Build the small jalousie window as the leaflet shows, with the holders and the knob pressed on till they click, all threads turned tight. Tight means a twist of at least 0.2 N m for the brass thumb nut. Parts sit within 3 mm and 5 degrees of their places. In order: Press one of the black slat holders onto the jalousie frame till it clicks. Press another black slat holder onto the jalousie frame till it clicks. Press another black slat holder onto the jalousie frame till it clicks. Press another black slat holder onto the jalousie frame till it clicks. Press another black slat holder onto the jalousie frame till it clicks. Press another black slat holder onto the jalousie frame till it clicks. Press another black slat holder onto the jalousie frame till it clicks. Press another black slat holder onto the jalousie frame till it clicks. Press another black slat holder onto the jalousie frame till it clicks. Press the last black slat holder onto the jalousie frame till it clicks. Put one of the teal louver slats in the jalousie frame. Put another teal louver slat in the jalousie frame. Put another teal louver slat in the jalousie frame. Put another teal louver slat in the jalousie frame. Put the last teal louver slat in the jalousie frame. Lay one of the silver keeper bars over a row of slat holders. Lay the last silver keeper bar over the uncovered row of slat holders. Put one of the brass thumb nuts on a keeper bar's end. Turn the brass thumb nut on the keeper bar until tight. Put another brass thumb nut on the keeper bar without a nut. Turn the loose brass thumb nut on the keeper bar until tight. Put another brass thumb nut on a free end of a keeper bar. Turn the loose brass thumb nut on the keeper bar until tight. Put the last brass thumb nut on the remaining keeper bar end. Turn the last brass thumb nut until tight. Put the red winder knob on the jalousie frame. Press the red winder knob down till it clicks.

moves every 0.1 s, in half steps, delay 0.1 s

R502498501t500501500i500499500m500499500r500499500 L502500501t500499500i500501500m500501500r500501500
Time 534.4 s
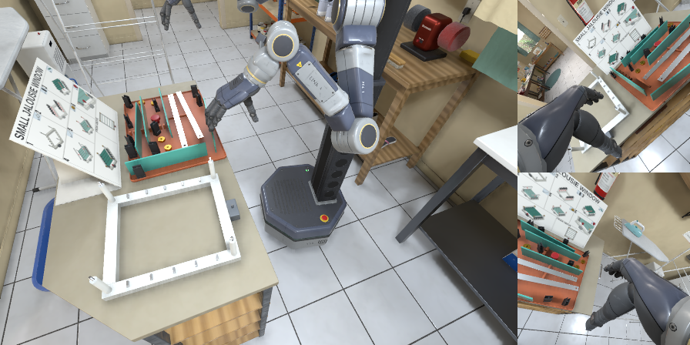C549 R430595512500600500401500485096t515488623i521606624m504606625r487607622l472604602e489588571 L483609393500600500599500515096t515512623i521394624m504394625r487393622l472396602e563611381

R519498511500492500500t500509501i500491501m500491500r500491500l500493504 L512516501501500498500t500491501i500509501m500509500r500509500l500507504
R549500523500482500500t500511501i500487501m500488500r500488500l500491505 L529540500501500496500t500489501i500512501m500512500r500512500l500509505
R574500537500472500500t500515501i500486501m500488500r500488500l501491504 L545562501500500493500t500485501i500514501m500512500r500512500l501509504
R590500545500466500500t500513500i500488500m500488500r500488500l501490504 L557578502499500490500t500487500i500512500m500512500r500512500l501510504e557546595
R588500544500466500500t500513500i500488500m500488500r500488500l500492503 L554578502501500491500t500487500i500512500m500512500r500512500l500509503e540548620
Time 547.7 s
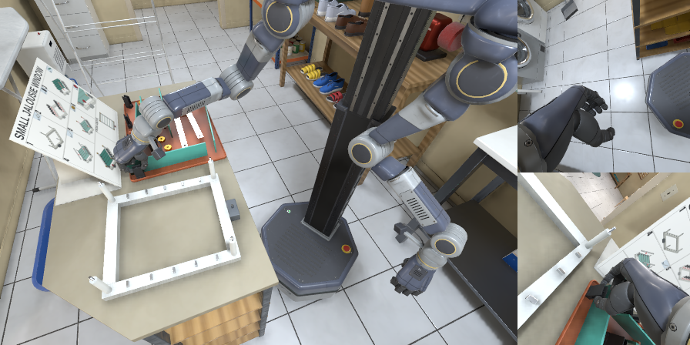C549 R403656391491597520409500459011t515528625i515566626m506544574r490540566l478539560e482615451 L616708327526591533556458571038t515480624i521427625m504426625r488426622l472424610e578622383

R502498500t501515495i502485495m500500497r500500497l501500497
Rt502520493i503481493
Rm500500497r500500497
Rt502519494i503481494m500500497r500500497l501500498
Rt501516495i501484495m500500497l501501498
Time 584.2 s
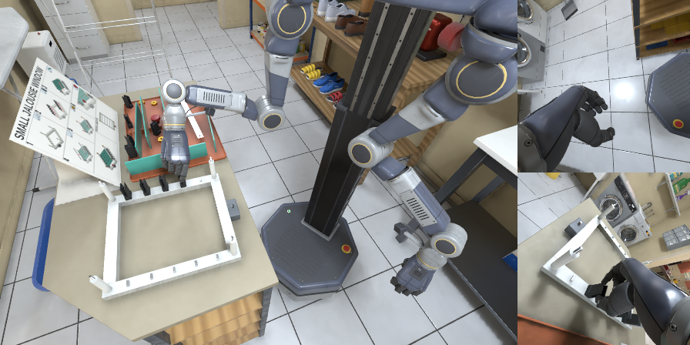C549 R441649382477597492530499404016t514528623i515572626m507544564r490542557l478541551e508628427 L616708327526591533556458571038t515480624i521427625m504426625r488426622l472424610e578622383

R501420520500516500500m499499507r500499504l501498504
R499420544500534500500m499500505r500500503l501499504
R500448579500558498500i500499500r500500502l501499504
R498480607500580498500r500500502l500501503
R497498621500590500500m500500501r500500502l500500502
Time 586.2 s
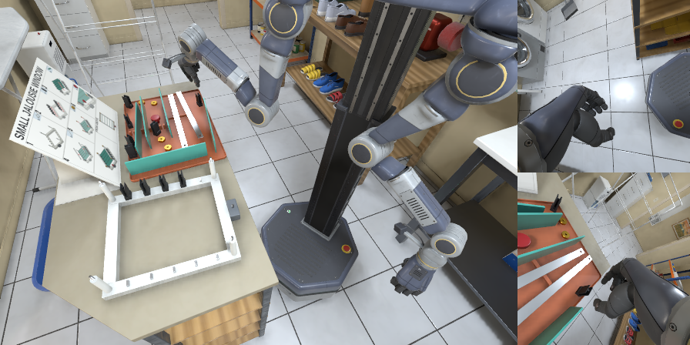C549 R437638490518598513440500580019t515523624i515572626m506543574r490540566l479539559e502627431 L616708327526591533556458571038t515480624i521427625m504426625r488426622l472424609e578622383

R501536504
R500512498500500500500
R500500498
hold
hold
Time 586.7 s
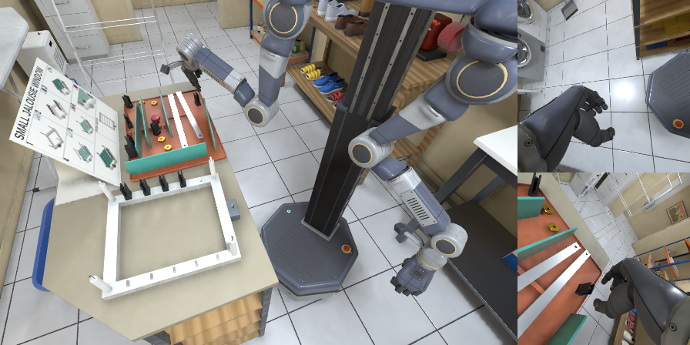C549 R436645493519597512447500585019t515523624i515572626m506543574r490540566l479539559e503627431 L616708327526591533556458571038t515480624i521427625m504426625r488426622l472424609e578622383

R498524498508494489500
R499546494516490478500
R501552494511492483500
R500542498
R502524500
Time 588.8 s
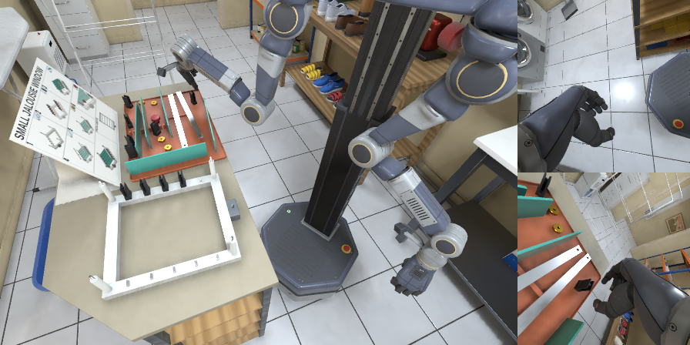C549 R431646495521597516440500580022t515521624i515573626m506543574r490540566l479539559e500626432 L616708327526591533556458571038t515480624i521427625m504426625r488426622l472424610e578622383

R495548503497498506500
R500538502
R502520500
hold
R502500500
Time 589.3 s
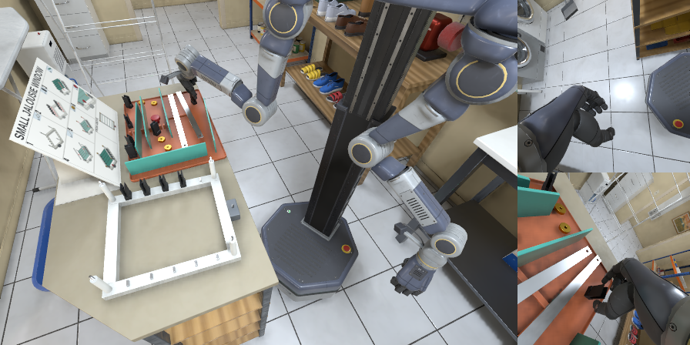C549 R430656496518597514439500579023t515520624i515573626m506543574r490540566l479539559e502627431 L616708327526591533556458571038t515480624i521427625m504426625r488426622l472424609e578622383

hold
Rt500504500i500495500
Rt500505500i500494500
Ri500494500
Rt500504500i500494499
Rt500504500i500494500
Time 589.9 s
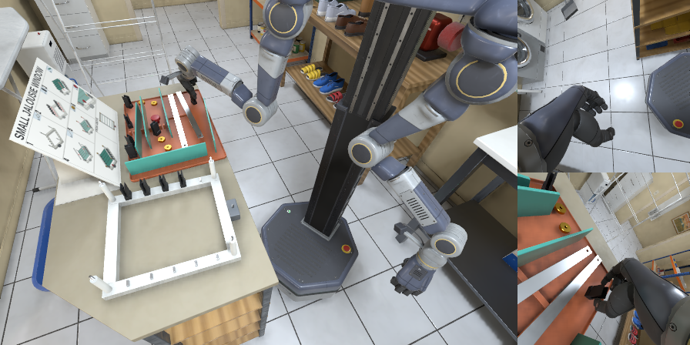C549 R429656496518597514439500579016t515525624i515568626m506543574r490540566l479539559e502627431 L616708327526591533556458571038t515480624i521427625m504426625r488426622l472424610e578622383

Ri500494500
Rt500504500
Rt501504499i501495498
Rt501512497i502489496m500500498r500501498l500501498
Rt502519494i503482493m500500497r500500497l501500497
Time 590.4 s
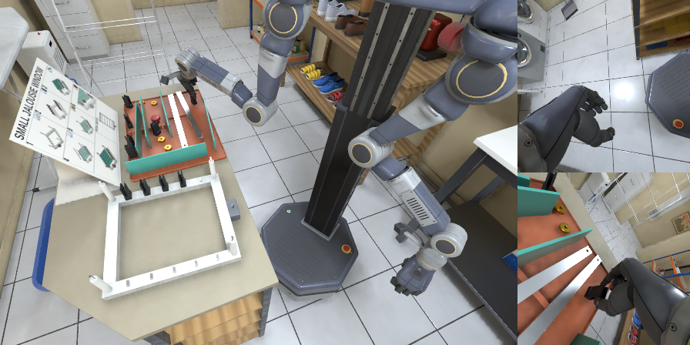C549 R429656496518597514439500579012t515527624i515564626m506543574r490540566l479539559e502627431 L616708327526591533556458571038t515480624i521427625m504426625r488426622l472424610e578622383

Rt502520494i503482494l501501497
Rt502520494i503482494m500500497r500500497l501501497
Rm500500497r500500497
Rm500500497l500500498
Ri503481493m500500497r500500497l500500498
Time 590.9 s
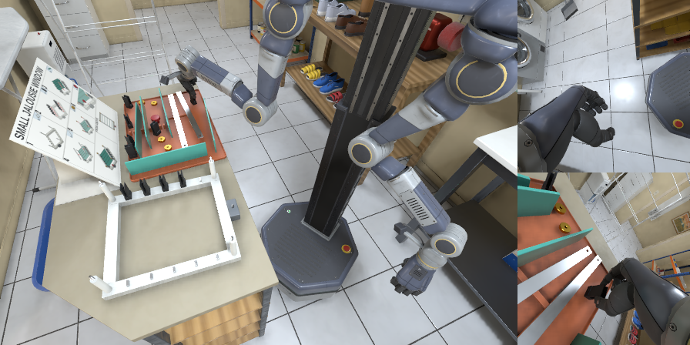C549 R429656496518597514439500579010t515529624i516563625m506544569r490540561l479540555e502627431 L616708327526591533556458571038t515480624i521427625m504426625r488426622l472424610e578622383

R502492500t502523492i503477491m500500497l500500498
R502464500t504535485i506466483m500500497r500501497l500501498
R503434494500498500500t505539482i507463480m500500497l500501498
R501422466500486500500t505539481i508463480
R499428431500472500500t505539481m500501498r499501499
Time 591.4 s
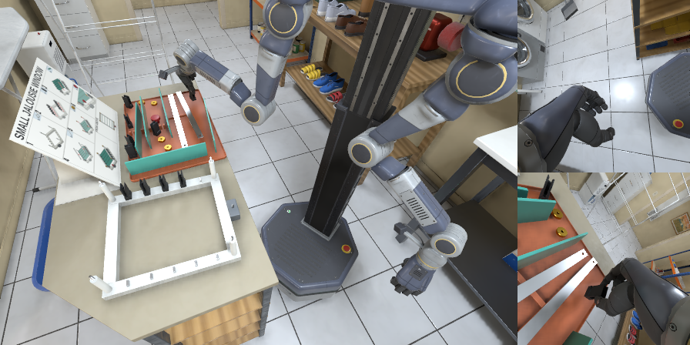C549 R430647495517597514438500578008t515529624i516562625m506544565r490541558l479541552e500626431 L616708327526591533556458571038t515480624i521427625m504426625r488426622l472424610e578622383

R500454397500458500500r499501499l500501499
R499478374500448500500
R499492366500444498500
R499494364498444498500i508462479m500501499r500501499
R499494364498444500500
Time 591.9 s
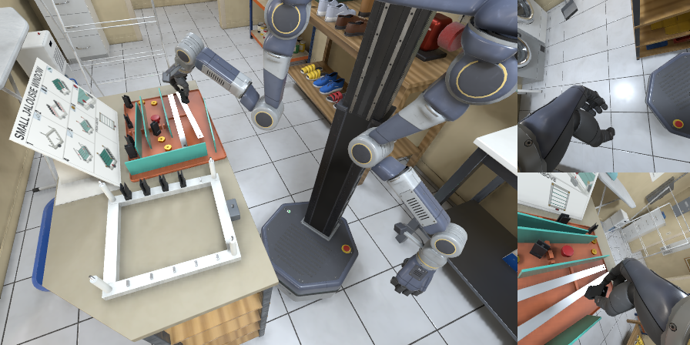C549 R428638464510597521410500544008t515530624i515562625m506545563r490542557l478542551e512628428 L616708327526591533556458571038t515480624i521427625m504426625r488426622l472424610e578622383

R497494366498444500500
R497494366498444500500
R499494366498444500500
R499494366498444500500
R496492368500444500500
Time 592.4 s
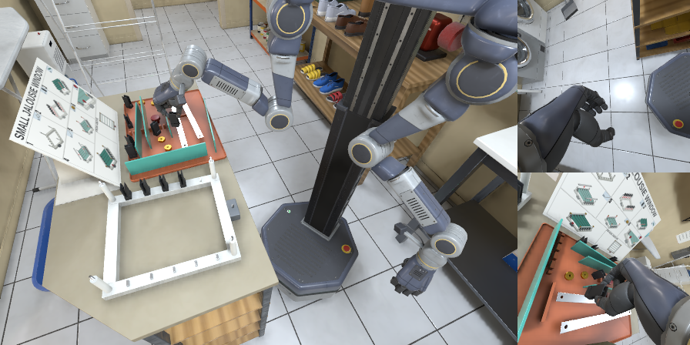C549 R427636427498597523400500492009t515530624i515562625m506546563r490542556l478542551e517628428 L616708327526591533556458571038t515480624i521427625m504426625r488426622l472424610e578622383

R496492368500444500500
R498492368498444500500
R498492368498444500500e454496499
R496492370498444500500
R496492372498444500500
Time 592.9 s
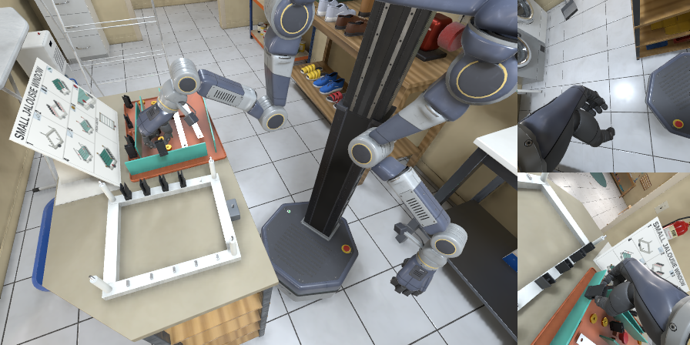C549 R425634390487597519418501442009t515530624i515562625m506546562r490542556l478542551e505627427 L616708327526591533556458571038t515480624i521427625m504426625r488426622l472424609e578622383

R498492368498444500500
R496492370498444500500
R496492370498444500500
R496492370498444502500
R496492370498444502500
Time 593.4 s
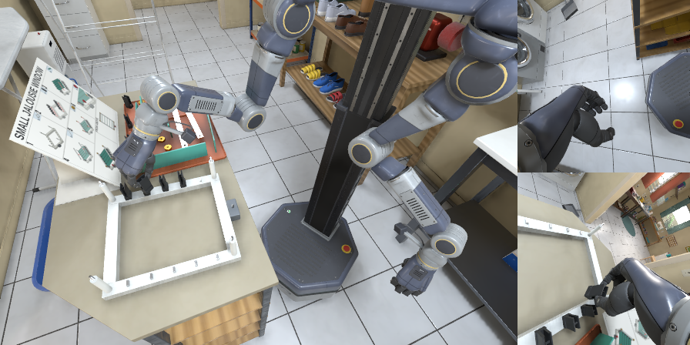C549 R424633353480597510459501409009t515530624i515562625m506546562r490542556l478542551e486621418 L616708327526591533556458571038t515480624i521427625m504426625r488426622l472424610e578622383

R494490370498444500500
R494490370498444500500
R494494372496446499500
R495498378496448499500
R495522402498458500500
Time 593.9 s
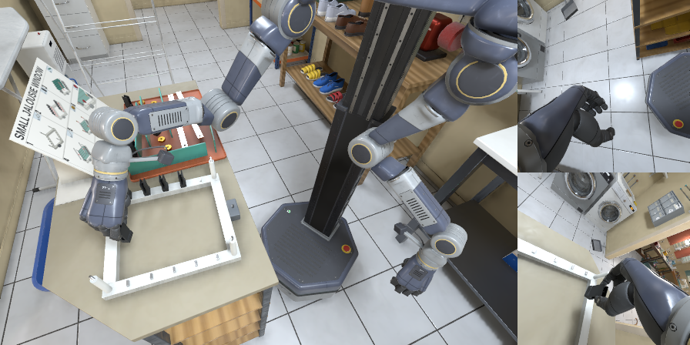C549 R422632317478598499511501401009t515530624i515562625m506546562r490542556l478542551e469604400 L616708327526591533556458571038t515480624i521427625m504426625r488426622l472424609e578622383

R497552431498470502500
R497566465496484501500
R498562490
R500540502498500500500
R499514504
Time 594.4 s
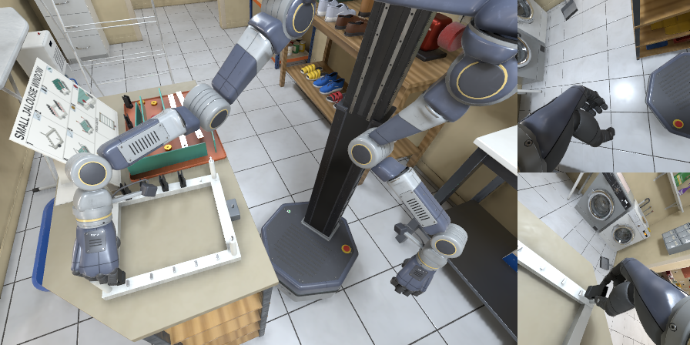C549 R422645304479597494530500405009t515530624i515562625m506546562r490542556l478542551e468598391 L616708327526591533556458571038t515480624i521427625m504426625r488426622l472424610e578622383

R499502504
hold
R502498502
hold
hold
R506508503500502502500
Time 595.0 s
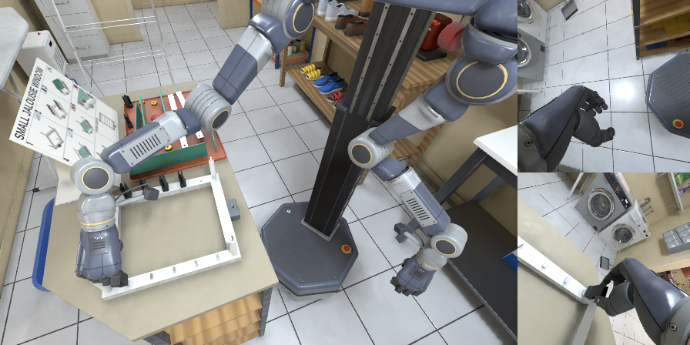C549 R421646304479597493530500405009t515530624i515562625m506546562r490542556l478542551e469598392 L616708327526591533556458571038t515480624i521427625m504426625r488426622l472424610e578622383

R510518504497504506500
R508522503
R504516503
R502508500
Rt504535484i507465482
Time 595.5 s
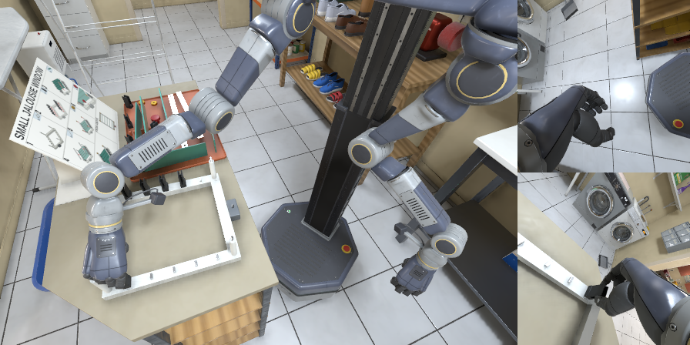C549 R422650304476597492528499404009t515530624i515562625m506546562r490542556l478542551e470601393 L616708327526591533556458571038t515480624i521427625m504426625r488426622l472424610e578622383

Rt505538481i508462479
hold
R502506502
R503510505
R503516507
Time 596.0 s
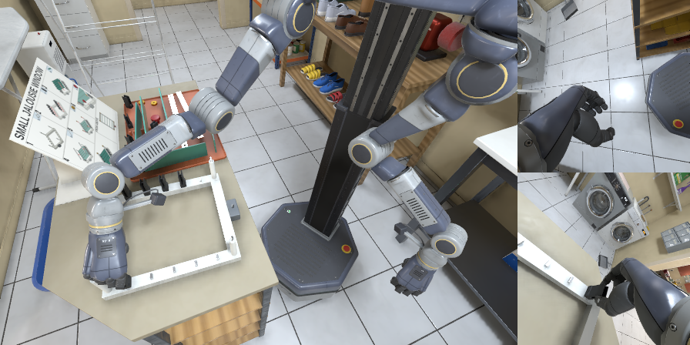C549 R422650304476597492528499404009t515530624i515562625m506546562r490542556l478542551e470601393 L616708327526591533556458571038t515480624i521427625m504426625r488426622l472424610e578622383

R503522509
R502528510
R502532514
R501538516
R501542522
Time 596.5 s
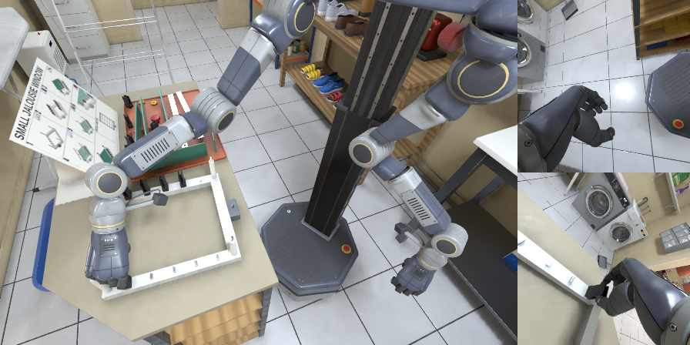C549 R422651304475596491528498404008t514532623i515563625m506546562r490542556l478542551e471602394 L616708327526591533556458571038t515480624i521427625m504426625r488426622l472424610e578622383

R498546526
R497542522
hold
hold
hold
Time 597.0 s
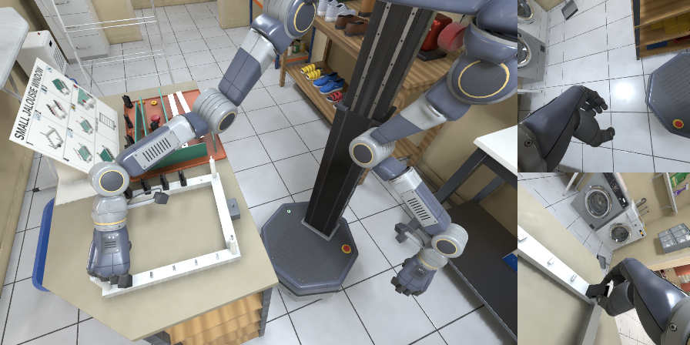C549 R422652306475596489528497404007t514533623i515565625m506546562r490542556l478542551e471603395 L616708327526591533556458571038t515480624i521427625m504426625r488426622l472424610e578622383

hold
R504538513
hold
hold
hold
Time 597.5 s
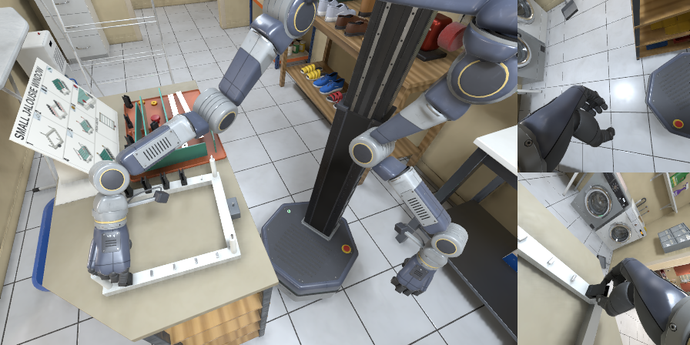C549 R422652307475596490528497404007t514533623i515565625m506546562r490542556l478542551e471603395 L616708327526591533556458571038t515480624i521427625m504426625r488426622l472424610e578622383

hold
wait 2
R505518497t504529487i506467485
R506500485t501512496i502486496
R504496484t500501500i500501500
R504494490t499501499i499504500
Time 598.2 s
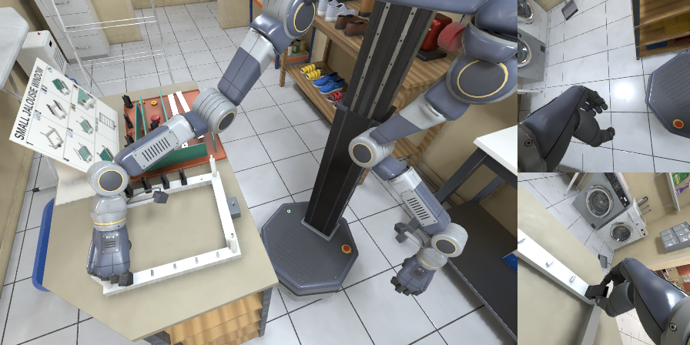C549 R422652305476597492528499404010t514529623i516562625m506545562r490542556l478542551e471602394 L616708327526591533556458571038t515480624i521427625m504426625r488426622l472424610e578622383

R505492497t500500499i500506500
R504484499t500499499i500505500
R502458502t500493500i500507500m500499505r500498503l500500502
R498434512500506500500t501492501m500498507r500498506l501498505
R489434545500526498500t501494501m500499508r500498506l500498503e492518537
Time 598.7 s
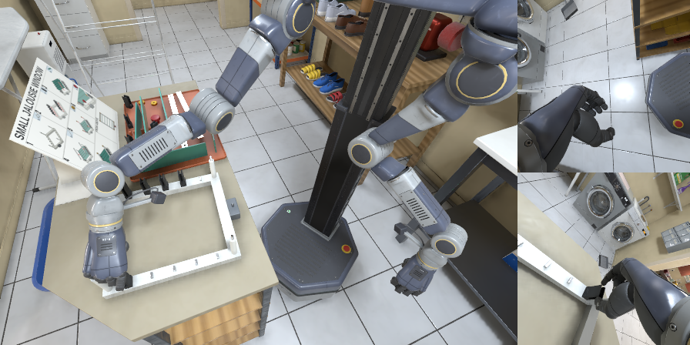C549 R422646305476597492528499404019t514524623i515571625m506545565r490541557l478542552e470601394 L616708327526591533556458571038t515480624i521427625m504426625r488426622l472424610e578622383

R477448581499546496500i500501501m500499507r500500503l501498505
R467470610499560496500t500500501r500500502l500500503
R461488623499570496500m500500502r500500502
R460498627499574496500t500501500m500500502r500500502l500500502
R460498627499574496500r500500502
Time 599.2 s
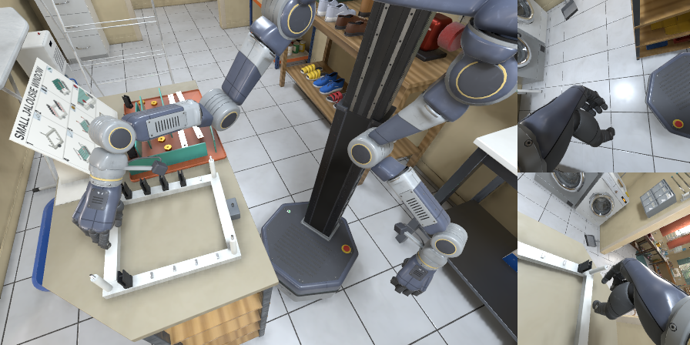C549 R414636331478598503477498403024t515520625i515573626m506543573r490540563l478540558e476614411 L616708327526591533556458571038t515480624i521427625m504426625r488426622l472424610e578622383

R458498629499574496500r500500502
R458498629499574496500r500500502
R458500629501574496500l501499501
R457500631501574496500
R457498631498574498500
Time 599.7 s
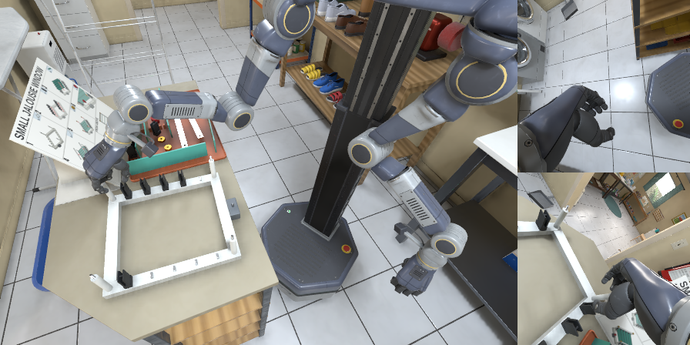C549 R403636366488598513420498440023t515521624i515573626m506543574r490540566l479539559e484620419 L616708327526591533556458571038t515480624i521427625m504426625r488426622l472424609e578622383

R457498631498574500500
R457498631498574500500
R457498631496574499500
R457498631496574499500
R459498633498574500500
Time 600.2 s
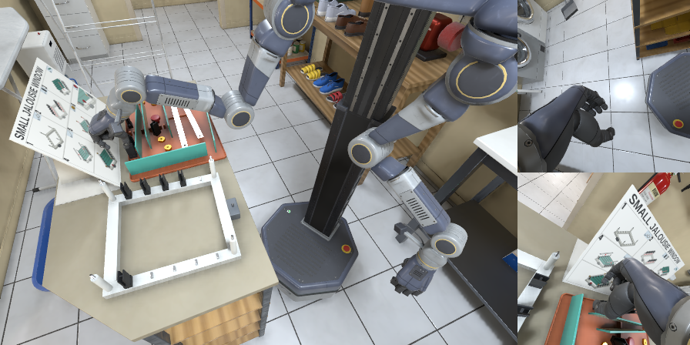C549 R392635398498599513400498499023t515521624i515573626m506543574r490540566l479539560e483620421 L616708327526591533556458571038t515480624i521427625m504426625r488426622l472424610e578622383

R459498631498574502500e460476512
R459498631498574502500
R459496631496574501500
R460498627495572503500
R463510620498568502500
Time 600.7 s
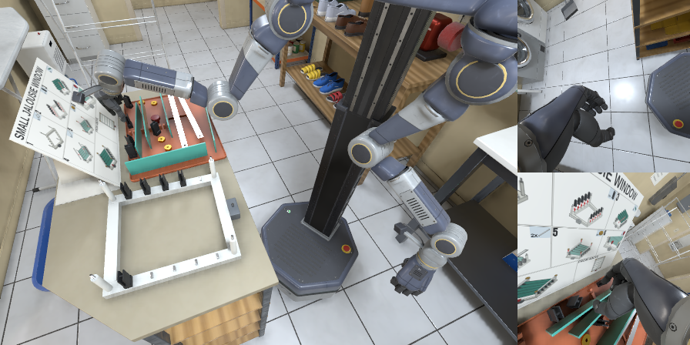C549 R381635434505600508423499564023t515521624i515573626m506543574r490540566l479539560e471613423 L616708327526591533556458571038t515480624i521427625m504426625r488426622l472424610e578622383

R470524605498558502500
R482542566500536502500
R494552525500514502500
R501536504500504500500
hold
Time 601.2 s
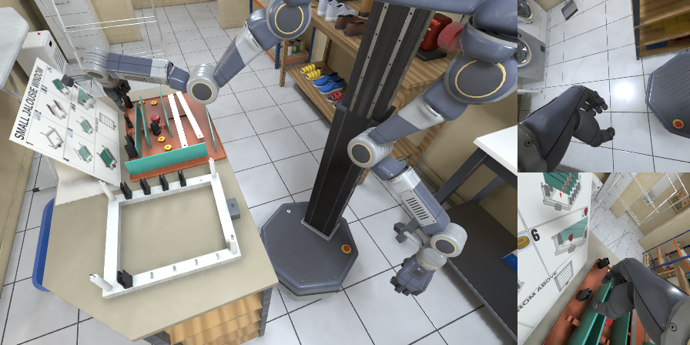C549 R374645456507600503458500591023t515521624i515573626m506543574r490540566l479539560e461603428 L616708327526591533556458571038t515480624i521427625m504426625r488426622l472424610e578622383

hold
hold
hold
R496508497508494487500
R493520495514490474500
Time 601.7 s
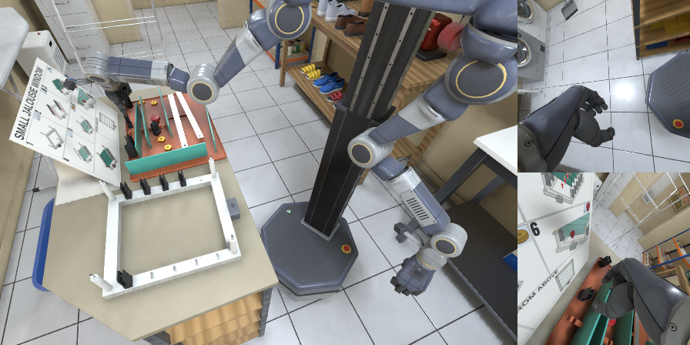C549 R374645456508600504458500591023t515521624i515573626m506543574r490540566l479539560e461603428 L616708327526591533556458571038t515480624i521427625m504426625r488426622l472424610e578622383

R495532495511492479500
R500540498
R504538501
R504528501
R504514501
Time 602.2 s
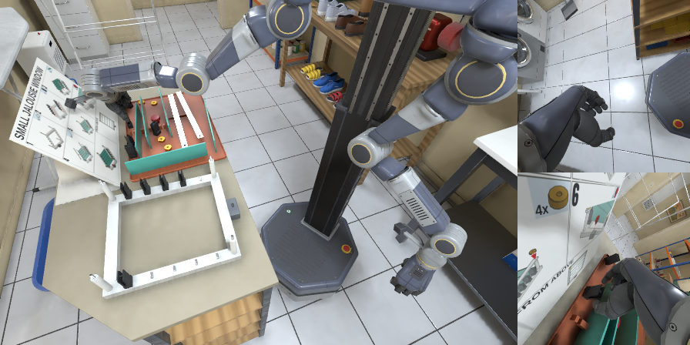C549 R373656456519597511453500588023t515521624i515573626m506543574r490540566l479539560e455595427 L616708327526591533556458571038t515480624i521427625m504426625r488426622l472424609e578622383

R502504500
hold
hold
hold
hold
R506496499
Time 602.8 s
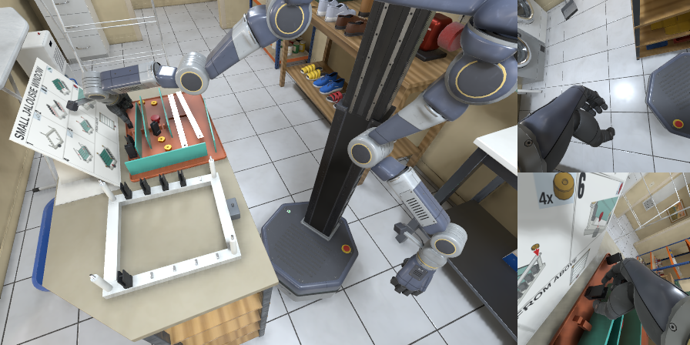C549 R373656456519598511453499588023t515521624i515573626m506543574r490540566l479539560e454594427 L616708327526591533556458571038t515480624i521427625m504426625r488426622l472424610e578622383

hold
hold
hold
Rt500503500i500494499
Rt500504500
Rt500504500i500494500
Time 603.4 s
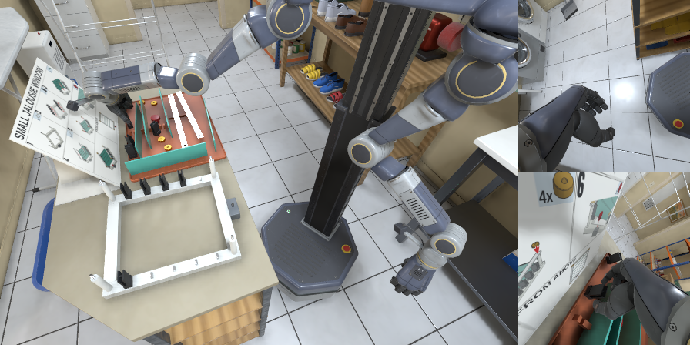C549 R373656456519598511453499588019t515523624i515569625m506543574r490540566l479539560e455595427 L616708327526591533556458571038t515480624i521427625m504426625r488426622l472424610e578622383

Rt500504500i500496500
Rt500503500i500496500
Rt500503500i500495500
Rt500504500
Rt500501500i499500500
